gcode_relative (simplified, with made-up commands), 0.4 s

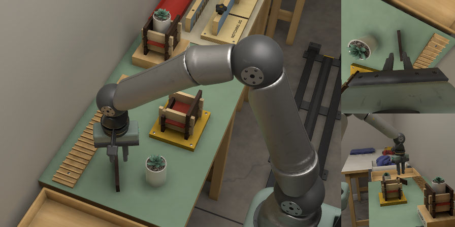R 501 27 79, 0 0 -100, 89 45 0, 24. Camera 113 688 1135, 23 -61 -76, -93 -37 2

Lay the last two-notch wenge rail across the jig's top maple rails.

G91 G1 X4.4 Y8.4 Z-12.2 A-0.1 B0.2 C1.3 S24.3
